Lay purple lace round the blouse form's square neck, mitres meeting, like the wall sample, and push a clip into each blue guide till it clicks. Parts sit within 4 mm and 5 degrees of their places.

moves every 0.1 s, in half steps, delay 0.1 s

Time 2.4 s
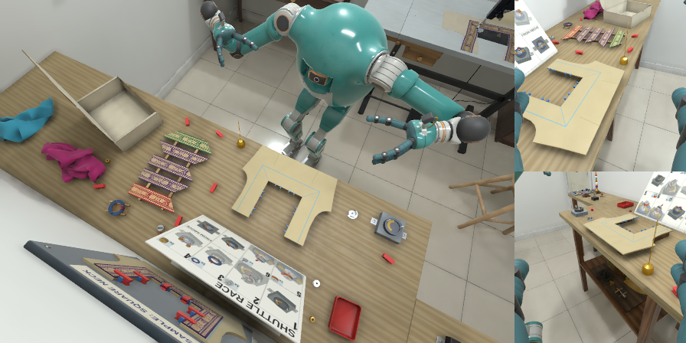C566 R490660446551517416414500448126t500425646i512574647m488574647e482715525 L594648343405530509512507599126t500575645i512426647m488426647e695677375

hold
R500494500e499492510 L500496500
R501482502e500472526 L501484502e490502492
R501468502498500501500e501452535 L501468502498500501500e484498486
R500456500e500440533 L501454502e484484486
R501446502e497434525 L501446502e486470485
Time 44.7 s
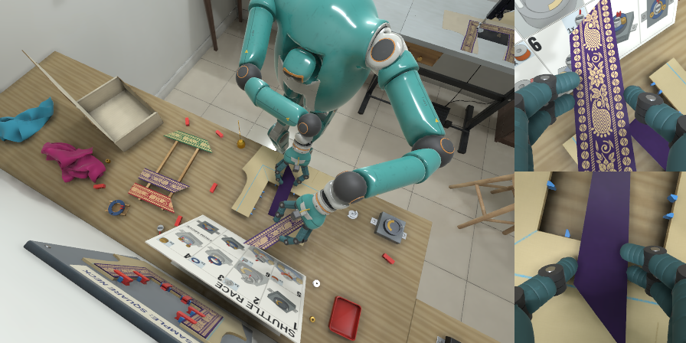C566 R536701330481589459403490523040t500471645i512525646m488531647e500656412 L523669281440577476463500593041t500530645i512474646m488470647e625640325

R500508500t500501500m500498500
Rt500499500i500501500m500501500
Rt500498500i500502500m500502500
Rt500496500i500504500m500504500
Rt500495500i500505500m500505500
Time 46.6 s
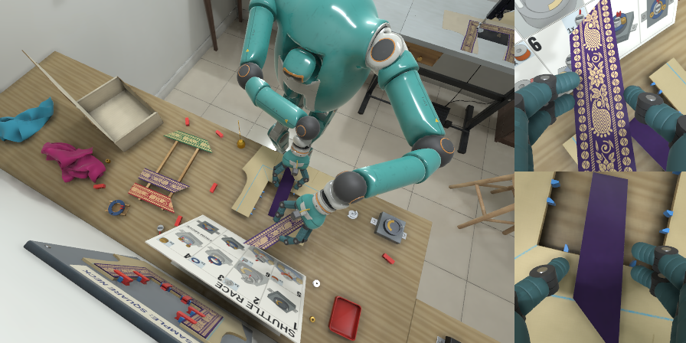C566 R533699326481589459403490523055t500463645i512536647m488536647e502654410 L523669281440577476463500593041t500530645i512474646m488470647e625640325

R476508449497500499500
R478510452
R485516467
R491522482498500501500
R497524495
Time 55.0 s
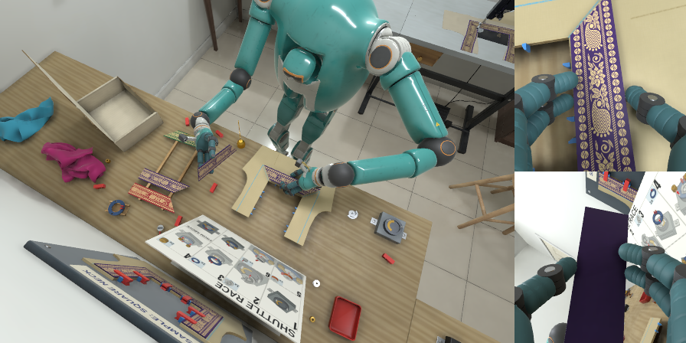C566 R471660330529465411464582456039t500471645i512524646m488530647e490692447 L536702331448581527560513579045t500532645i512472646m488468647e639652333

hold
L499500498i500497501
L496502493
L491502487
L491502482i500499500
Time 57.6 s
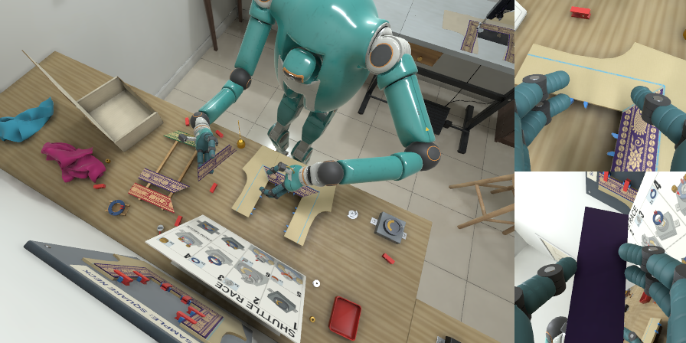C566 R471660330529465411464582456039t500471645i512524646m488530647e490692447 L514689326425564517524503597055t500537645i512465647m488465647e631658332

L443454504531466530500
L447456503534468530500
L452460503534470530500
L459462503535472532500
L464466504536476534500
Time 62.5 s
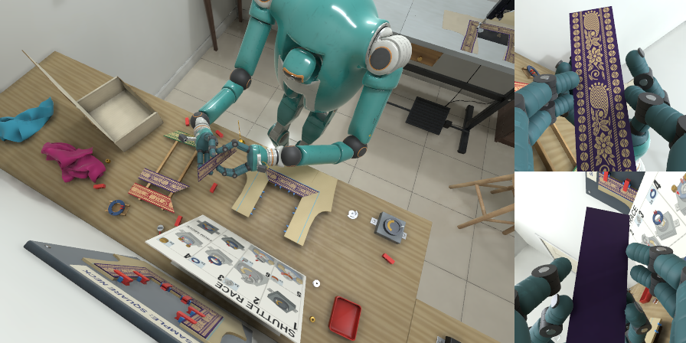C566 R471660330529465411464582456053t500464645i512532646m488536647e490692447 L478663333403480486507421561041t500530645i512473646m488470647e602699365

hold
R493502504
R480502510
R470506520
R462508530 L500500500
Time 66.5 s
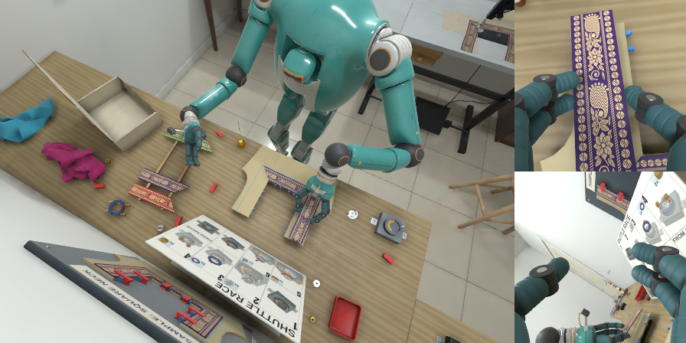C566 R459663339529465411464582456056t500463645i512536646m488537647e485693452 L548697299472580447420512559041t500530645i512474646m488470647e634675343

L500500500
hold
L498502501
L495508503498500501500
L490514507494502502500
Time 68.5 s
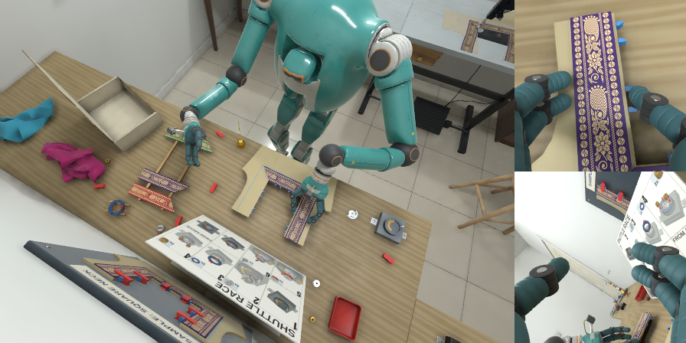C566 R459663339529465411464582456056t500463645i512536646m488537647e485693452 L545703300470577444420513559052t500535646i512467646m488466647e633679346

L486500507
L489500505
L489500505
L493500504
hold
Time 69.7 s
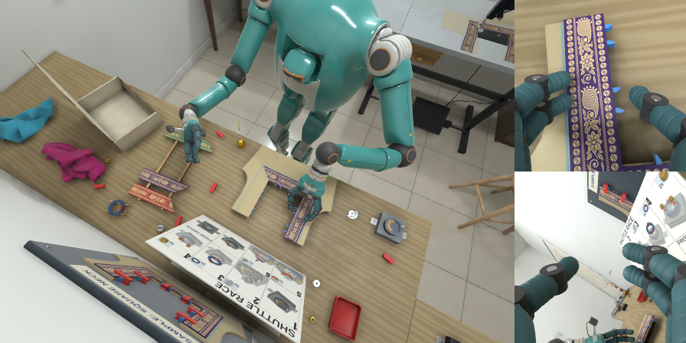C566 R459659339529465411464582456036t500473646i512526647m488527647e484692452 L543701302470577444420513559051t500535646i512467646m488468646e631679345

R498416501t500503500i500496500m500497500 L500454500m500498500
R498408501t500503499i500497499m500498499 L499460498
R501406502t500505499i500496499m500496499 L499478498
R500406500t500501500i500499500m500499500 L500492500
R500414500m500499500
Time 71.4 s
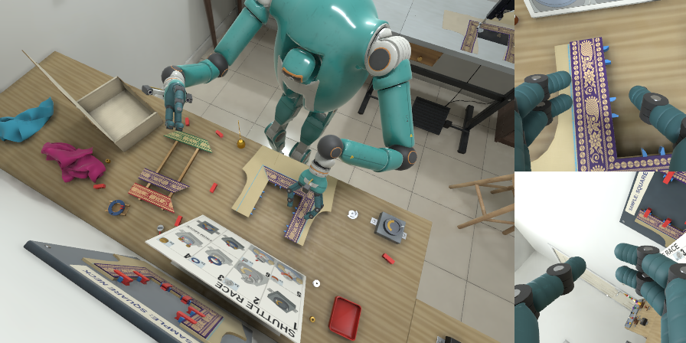C566 R456618341527466410463582457025t500478645i512521647m488521646e465677451 L539692302469577444422512561051t500535646i512466646m488467646e627676341

B532478444
B535476440
B532477444
R503498500 B525482455
B516489471
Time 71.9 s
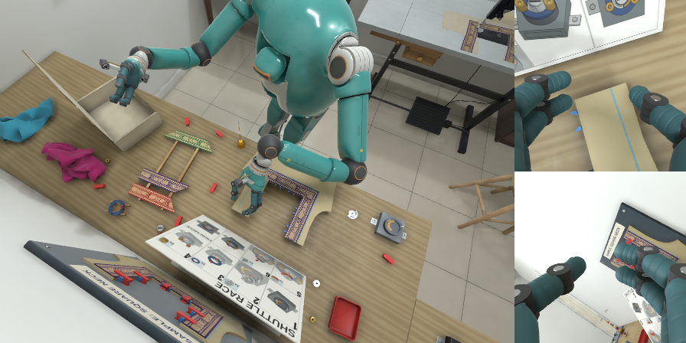C566 R414619363508466406455583466025t500478645i512521647m488521646e448677468 L487692308459577452436513576051t500535646i512466646m488467646e585676328

hold
hold
hold
hold
hold
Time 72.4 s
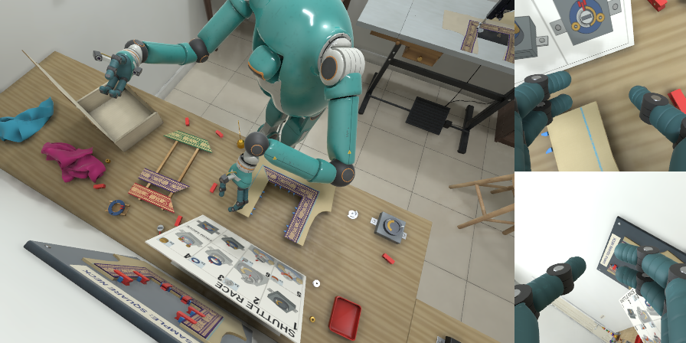C566 R409618367505465406454582467025t500478645i512521647m488521646e444677473 L481692310457577453438513578051t500535646i512466646m488467646e574676327

hold
hold
R507508504506494503500 L488494505500508500500
R513520509514486505500 L471486511500516500500
R522536514525478509500 L446480521500528500500
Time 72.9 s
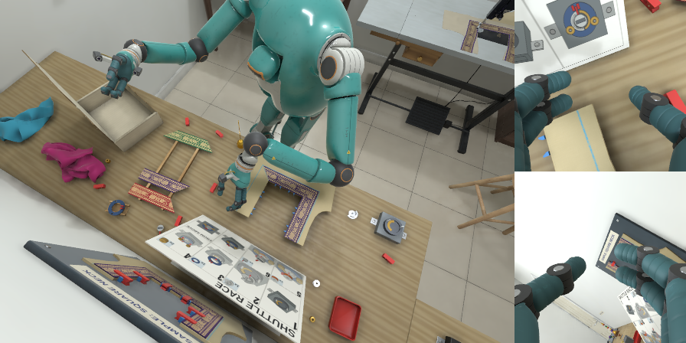C566 R410620368508469405454583468025t500478645i512521647m488521646e444677474 L478691311455577455442513580051t500535646i512466646m488467646e573676327

R532548518533470514500 L426478528500540500500
R537554522536464519500 L412480531500546500500
R539556522535462524500 L407486535499548501500
R539560522533462527500 L404492535500548503500
R541558521530462530500 L406498536501548501500
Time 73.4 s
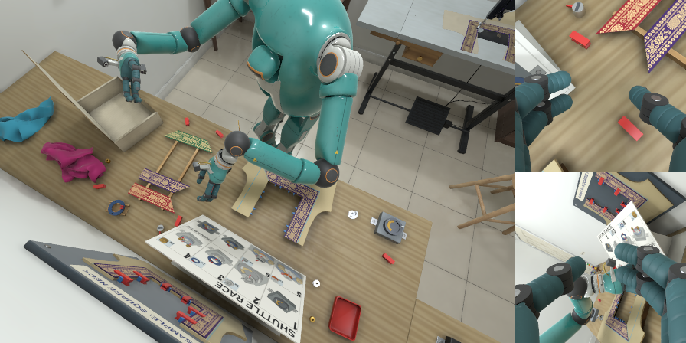C566 R420634374539502408448583479025t500478645i512521647m488521646e436669480 L456686319441577475476513596051t500535646i512466646m488467646e560672325

R541560521529462534500 L406502536500548500500
R542560519524464536500 L405508533499548501500
R542560519520464537500 L408516533500550503500
R544560520518464540500 L410526534501550501500
R544560520512464543500 L417538530501548501500
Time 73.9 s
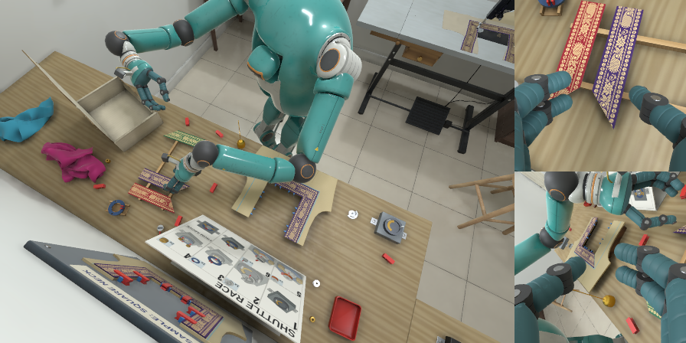C566 R432652380561538430430567476025t500478645i512521647m488521646e432661479 L430688330435576504521513597051t500535646i512466646m488467646e541668327

R545560522506462544500 L428546526500544503500
R545562522504462544500 L447542520499534501500
R546562520498464544500 L468530512499522501500
R547564523494464543500 L485514505499512501500
R547564523489464542500 L496506502500504500500
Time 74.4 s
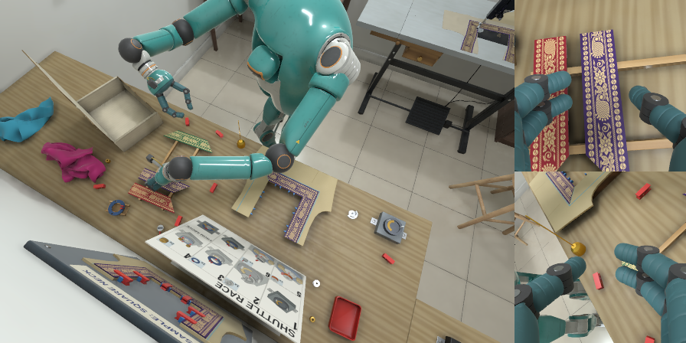C566 R444669386559565453421536451025t500478645i512521647m488521646e432660478 L415698336439575524550514585051t500535646i512466646m488467646e524665335

R547562523484464539500
R547566523479464538500 L503500500
R547566523476466535500
R547564523473466533500
R545564525470466530500
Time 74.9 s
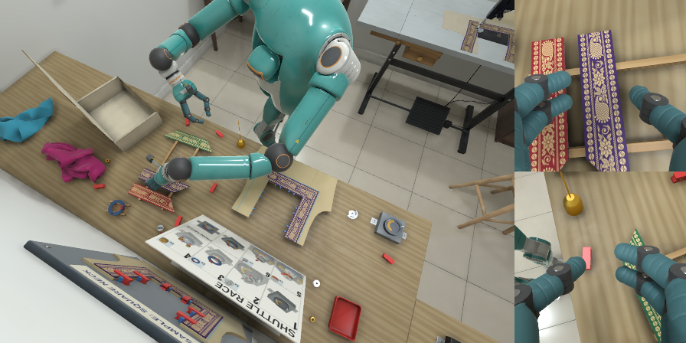C566 R457688393548577457436498423025t500478645i512521647m488521646e435669486 L415698336439575525551514585051t500535646i512466646m488467646e524664335

R541560523470466524500
R531546520475474515500
R519530512483484509500
R509514505490492505500
R504504501
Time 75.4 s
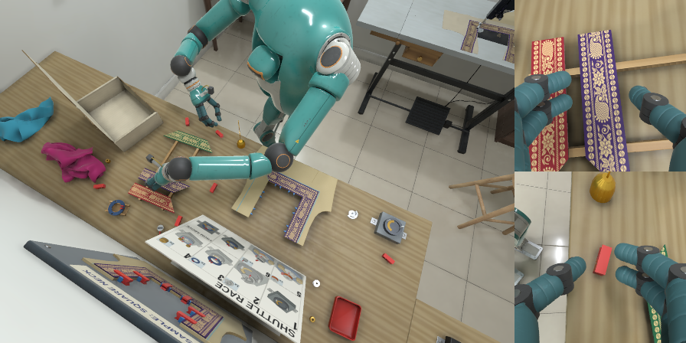C566 R465700398546575452458470414025t500478645i512521647m488521646e441678497 L415698336439575524551514585051t500535646i512466646m488467646e524665335

R500500500
hold
L500502500
L499514499
L496526499
L494530500500502500500
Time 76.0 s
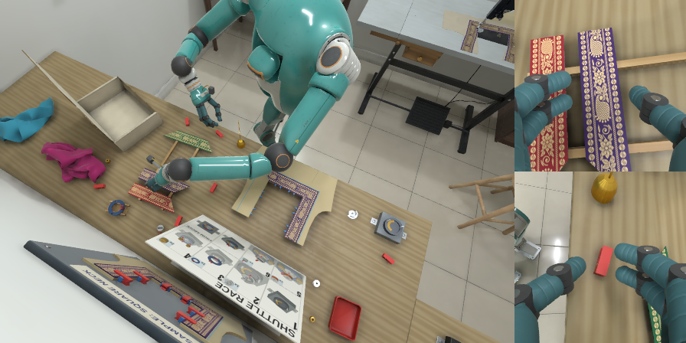C566 R465700398546574451458469414025t500478645i512521647m488521646e442679497 L415700335439576524551514585051t500535646i512466646m488467646e523665335

L496528499
L497524500
L500522500
L500520500
L500518500
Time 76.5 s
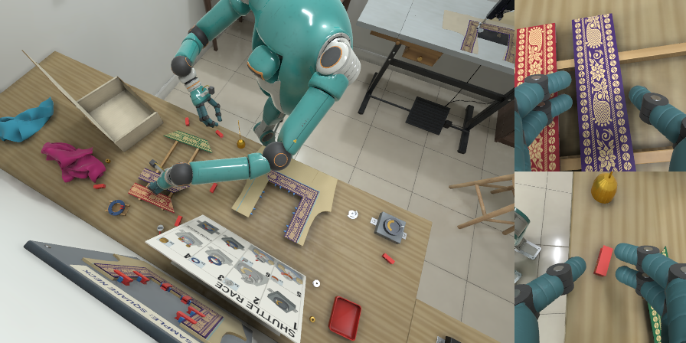C566 R465700398546574451458470414025t500478645i512521647m488521646e442679497 L414707335439575525552514585051t500535646i512466646m488467646e522667338

hold
L500502500
L500500500t500496500i500504500m500503501
Lt500495500i500505500m500504501
Lt500495500m500504500
Lt500495500i500505500m500505500
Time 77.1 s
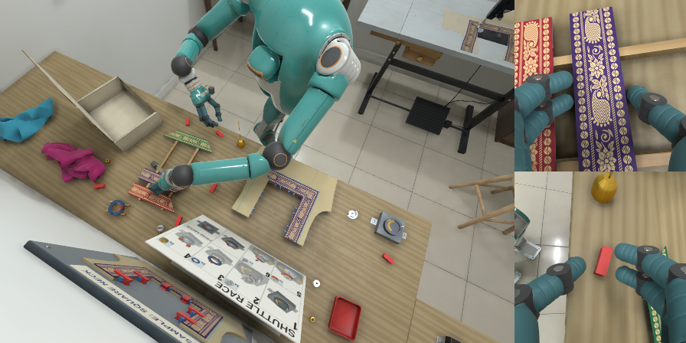C566 R465700398546574451458470414025t500478645i512521647m488521646e442679497 L414709335439575525552514585047t500533646i512469646m488468647e522668338

Lt500498500i500501500m500502500
Lt500497499i500501500m500503499
L500498500t500496499i500502500m500505499
L500490500
L500480500
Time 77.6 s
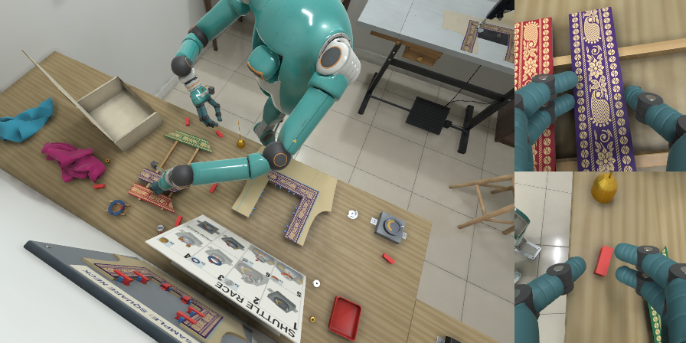C566 R465700398546574451458470414025t500478645i512521647m488521646e442679497 L414709335439575525552514585042t500530646i512473646m488470647e522668338

L500470500
L499468499
L499470499
L500476500
L500486500
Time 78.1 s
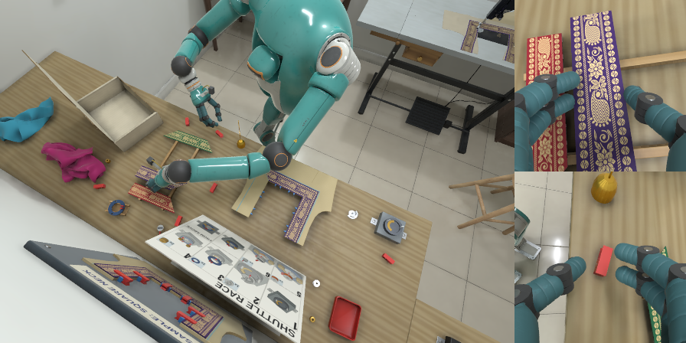C566 R465700398546574451458470414025t500478645i512521647m488521646e442679497 L414701335439575525552514585041t500530646i512474646m488470647e522665337

hold
hold
hold
R501512493t500501500i500499500
R499524486t500504499i500496499m500497500
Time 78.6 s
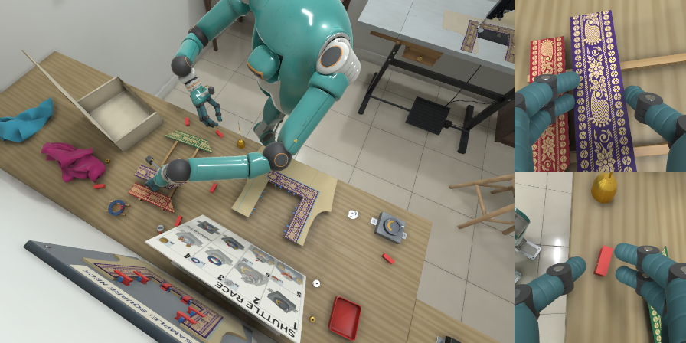C566 R465700397546574451458469414025t500478645i512521647m488521646e442679497 L414700335439575525552514585041t500530646i512474646m488470647e522665336

R499530483t500501500i500499500m500500501
R499530486t500504499i500497499m500497500
R500528492t500500501i500500501
R500524497t500502499i500498499
R499520499t500499500i500500501m500499500
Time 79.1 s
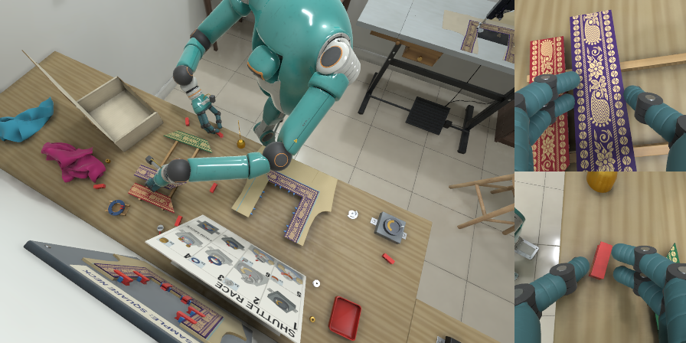C566 R465708394546574451458470414020t500481645i512518646m488519646e444681495 L414700335439575525552514585041t500530646i512474646m488470647e522665336

R499518499t500499500
R500510500
hold
Rt500502501i500495500m500496500
Rt500503501i500494499m500495500
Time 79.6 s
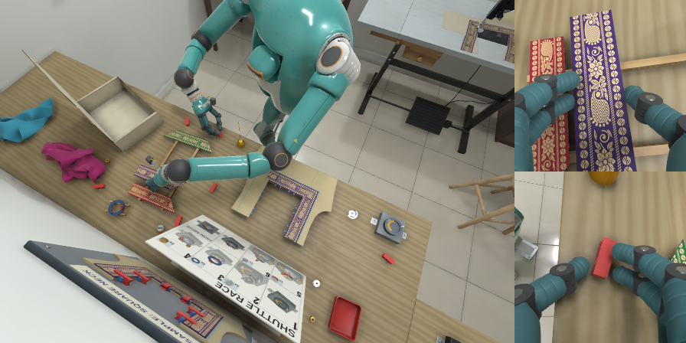C566 R465711394546574451458470414019t500482645i512518647m488518646e445682495 L414700335439575525552514585041t500530646i512474646m488470647e522665336

Rt500503501i500494499
Rt500504500i500494499m500495500
Rt500504500i500496500m500495500
Rt500502500i500499500m500499500
Rt500504498i500498499m500497498
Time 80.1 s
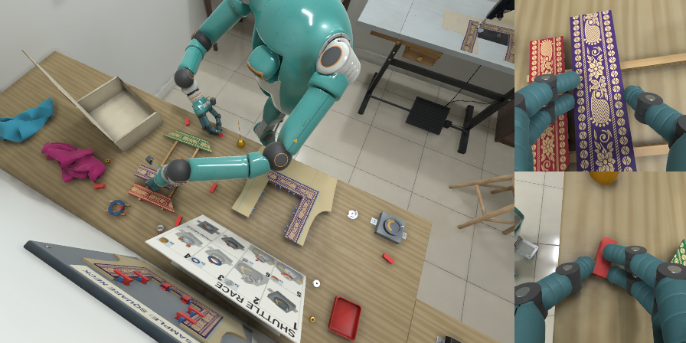C566 R465711394546574451458470414008t500486645i512510646m488513647e445683495 L414700335439575525552514585041t500530646i512474646m488470647e522665336

Rt500503498i500499499m500498498
Rt500504499i500498500m500496499
R500486500i500498500m500495499
R500472500
R500464500
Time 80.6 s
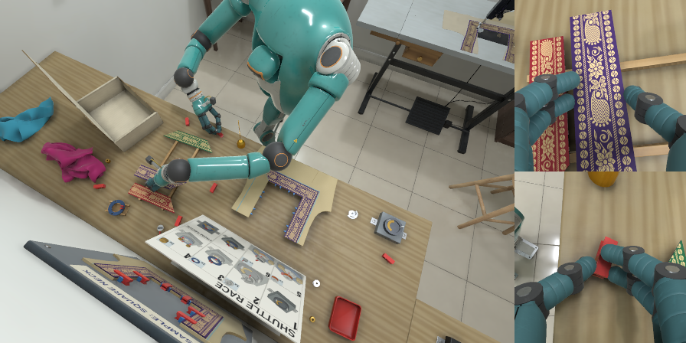C566 R465709394546574451458470414006t500488645i512508646m488513647e445682495 L414700335439575525552514585041t500530646i512474646m488470647e522665336

R501466499
R501480499
R500494500
hold
hold
R493486510 L513496506e515500489
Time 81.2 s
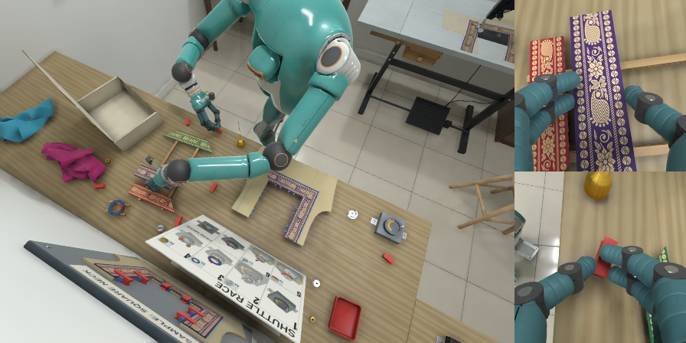C566 R465703394546574451458470414005t500488645i512508646m488513647e443680494 L414700335439575525552514585041t500530646i512474646m488470647e522665336

R486470522 L526490516e530508481
R476448538 L545482527
R470432551 L561478539
R465418557 L572470543
R463418559t500504498m500494498 L576472547
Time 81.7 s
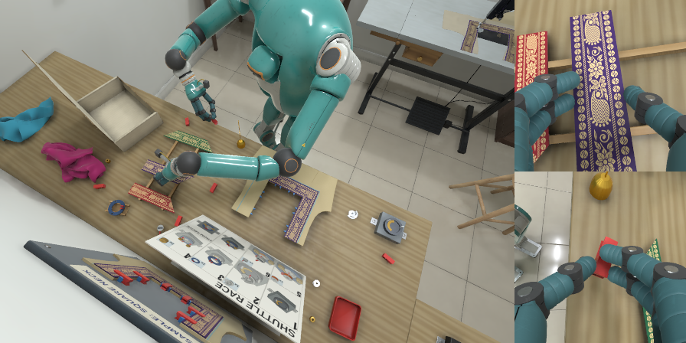C566 R460693402546574451458469415005t500488645i512508646m488513647e439675500 L423696341439575525551514585041t500530646i512474646m488470647e532668332

R462416560t500505498i500498499 L573472547
R462416560m500493498 L566474543
R464416561t500506498i500497499m500492497 L551480533
R462418560t500507497m500491497 L532488521
R462418560i500498499 L515494511
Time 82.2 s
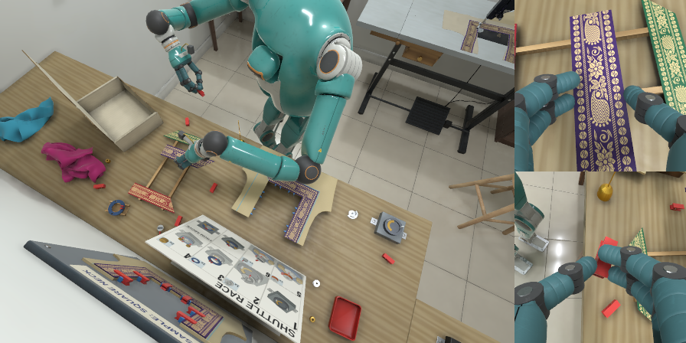C566 R450670418545574451458469415004t500489645i512506645m488513647e433662512 L442689353439575525551514585041t500530646i512474646m488470647e547672327

R462416560i500498499m500490496 L504498504
R462416560
R462418560t500505498i500500501m500491497
R463420559t500506498i500500501m500490496
R466424556i500499500e499432537
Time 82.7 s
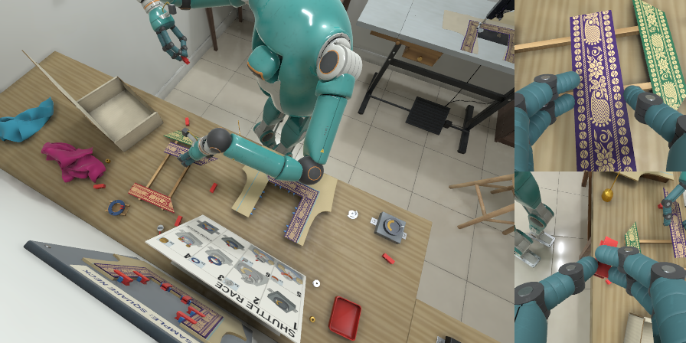C566 R439647435546574451458470415002t500489645i512504644m488513647e431648521 L444689354439576525552513585041t500530646i512474646m488470647e548672327

R474442541e502438534
R483462528t500504499i500501500m500492497
R491482513t500502500i500503501m500494498
hold
Rt500502499i500503501
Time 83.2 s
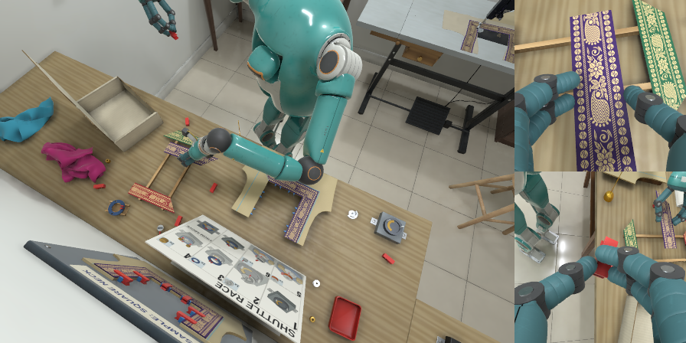C566 R433633445546574451458470414003t500488645i512505645m488513647e431636526 L444688354439576525552513584041t500530646i512474646m488470647e548672327

hold
hold
B500501505
B500502515
B501504525
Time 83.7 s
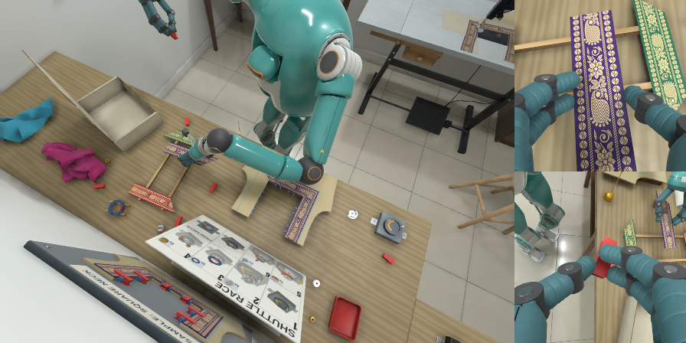C566 R433633444546574452458470414005t500487646i512507646m488512647e430636526 L444688354439576525551513585041t500530646i512474646m488470647e548672327

B502505535
B503507544
B503508552
B503509559
B503510566
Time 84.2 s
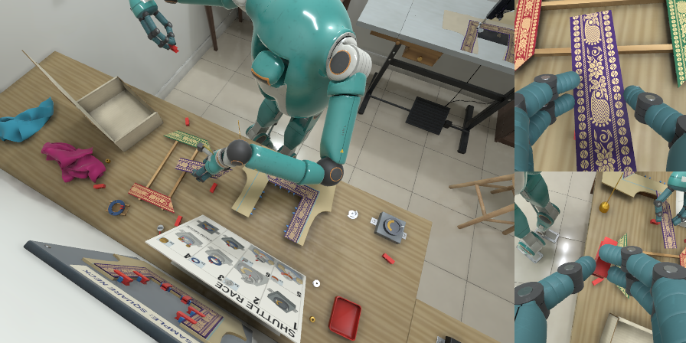C566 R435633425553574459471470409005t500487646i512507646m488512647e421636506 L459689337436576516539513591041t500530646i512474646m488470647e566672326

B503511572
B503512576
B503512578
B503513579
B504513579
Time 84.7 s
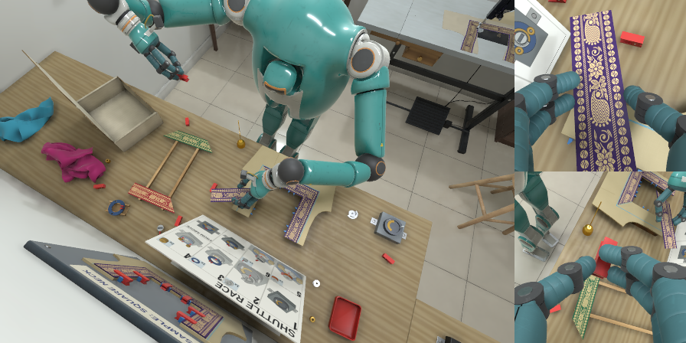C566 R448633391562574475497470405005t500487646i512507646m488512647e412636464 L495689312434576498513513598041t500530646i512474646m488470647e601672330

B504512578
B503511576
Rt500504499 B503511572
B503510566
B503509559
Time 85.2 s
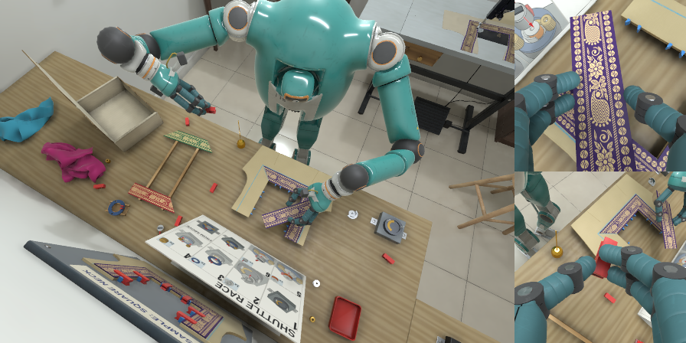C566 R471633359566574494525470408005t500487646i512507646m488512647e416636419 L538689298438575479484513598041t500530646i512474646m488470647e635672346

B502508552
B502507543
B502505534
B501504525
B501502515
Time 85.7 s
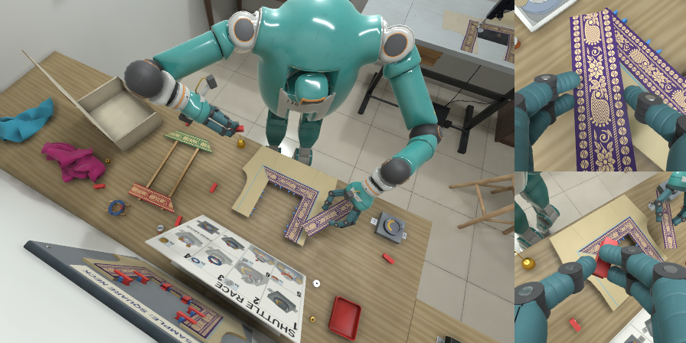C566 R490633343566575506541470414005t500488646i512507646m488513647e424636392 L568688295443575468466513593041t500530646i512474646m488470647e653672360

hold
hold
R498490500 L485494505500498500500 B500500500
R500476500 L471488511500494500500
R502462500e501468494 L448480521500488498500
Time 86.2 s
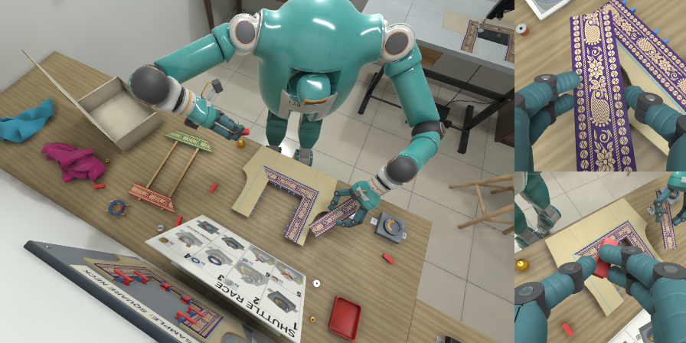C566 R492633341566574508543470415005t500488646i512507646m488513647e426636388 L571688296444575466463513592041t500530646i512474646m488470647e655672362

R500454500e498454498 L427478527500484498500
R498458502e500462498 L411478532500482498500
R500472500e503480494 L406484535500480498500
R500486500 L404488537500480500500
Rm500496498 L404494537502482500500
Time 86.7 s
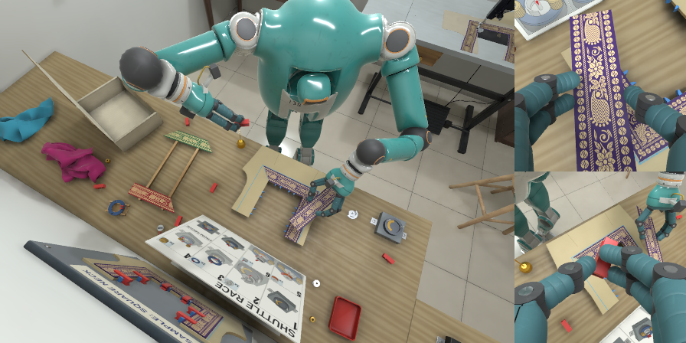C566 R493622341566575508544470415005t500488646i512507646m488513647e426627386 L551683303451576459450514585041t500530646i512474646m488470647e640673355

L404496535502482498500
L404502535500480498500
L406508535500480500500
L406514535500480500500e401498501
L408522536500480498500e405496509
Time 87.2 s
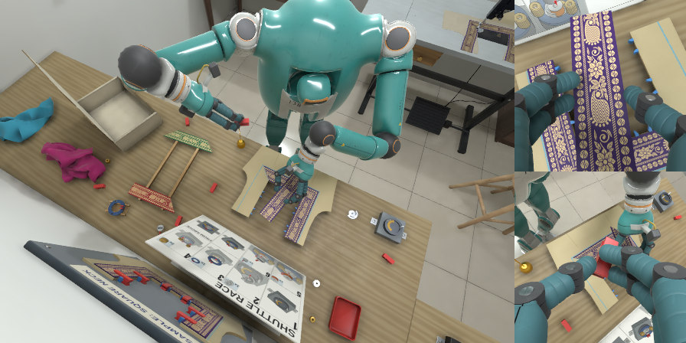C566 R493622341566574508544470415005t500488646i512507646m488513647e426627386 L525683313459577451435513575041t500530646i512474646m488470647e614675351

L410532534500480498500e408500519
L421542531502482500500e419504527
L431550528502484500500e433506528
L450540519500488500500
L469528511500492500500
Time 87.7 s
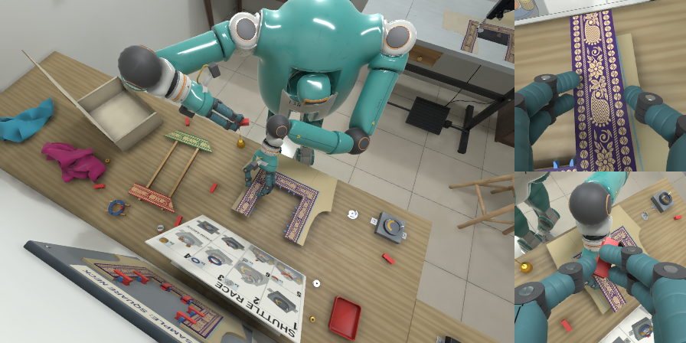C566 R493622341566574508544470415005t500488646i512507646m488513647e426627386 L503693321470578446423513562041t500530646i512474646m488470647e590674356

L487514505
L498504502
hold
L500500500500500500500
L502502500
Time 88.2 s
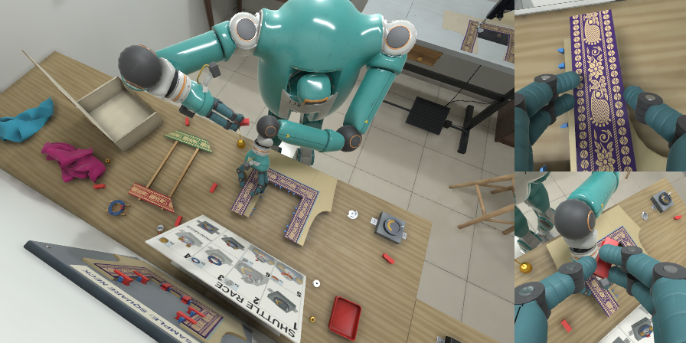C566 R493622341566574508544470415005t500488646i512507646m488513647e426627386 L499697323472578445421513559041t500530646i512474646m488470647e586675359

L510506501
L518514504502502500500
L522518504
L520518502502502502500
L512516501
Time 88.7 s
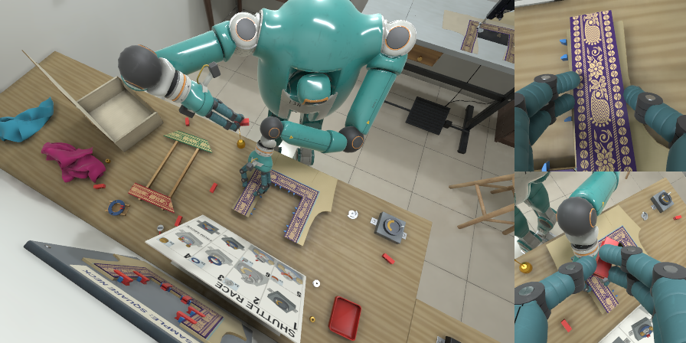C566 R493622341566574508544470415005t500488646i512507646m488513647e426627386 L502699323471579446421512560041t500530646i512474646m488470647e589677359

L504516500t500497500m500504500
L500508500t500499500m500501500
L500504500t500501500i500499500m500499500
Lt500503500i500497500m500498500
Lt500504500i500496500m500497500
